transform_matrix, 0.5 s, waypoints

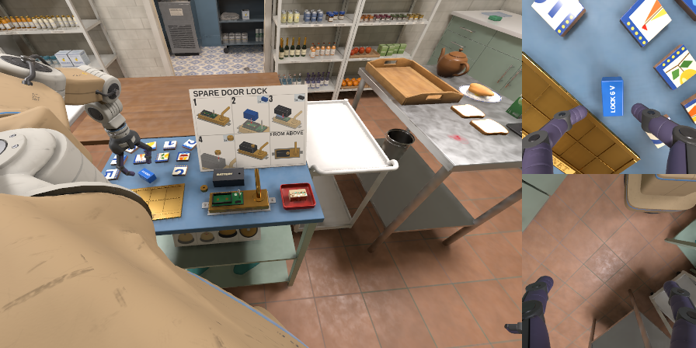R 458 -364 947, 0 0 -100, 0 100 0, 126, tips 0 -74 146, 0 74 147. L 174 731 929, 0 0 -100, 99 16 0, 52, tips 0 35 146, 0 -34 146. Base. Head 42 48. Camera 72 54 1477, 50 45 -74, 67 -74 0
right matrix: -1.000 0.000 -0.002 0.458 0.000 1.000 0.000 -0.364 0.002 0.000 -1.000 0.947; gripper: 0.126; thumb: 0.000 -0.074 0.146; index: 0.000 0.074 0.147
left matrix: -0.165 0.986 -0.002 0.174 0.986 0.165 0.004 0.731 0.004 -0.001 -1.000 0.929; gripper: 0.052; thumb: 0.000 0.035 0.146; index: 0.000 -0.034 0.146
base: 0.000 0.000 0.000
head: 0.734 0.836

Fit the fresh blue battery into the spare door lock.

right matrix: -1.000 0.000 -0.001 0.458 0.000 1.000 0.001 -0.365 0.001 0.001 -1.000 0.946
left matrix: -0.737 0.676 -0.005 0.176 0.676 0.737 0.000 0.730 0.004 -0.003 -1.000 0.925; gripper: 0.046; thumb: 0.000 0.031 0.146; index: 0.000 -0.032 0.147
